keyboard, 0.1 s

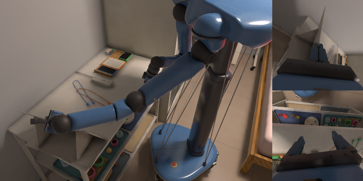R 49 961 1107, -30 95 6, -20 0 -98, 94. L -431 797 682, -59 56 58, 24 -57 79, 7. Base. Camera 1054, -1 67 75, 100 1 0

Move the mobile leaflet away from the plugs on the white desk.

L> z20
